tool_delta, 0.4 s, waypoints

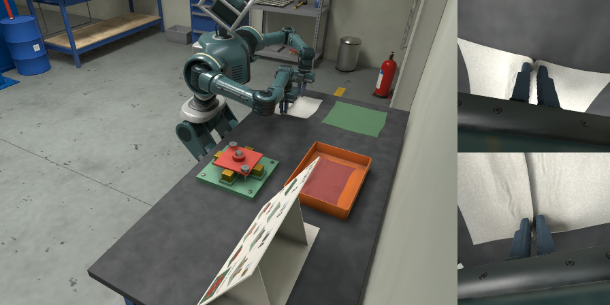R 260 804 1454, 7 99 12, 86 0 -52, 10. L 371 804 1636, -6 99 -12, 86 0 -51, 11. Base. Camera 819, 0 58 81, 100 1 0

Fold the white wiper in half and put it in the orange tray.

R499501503499500500495 L501500503500500500494 B500500500
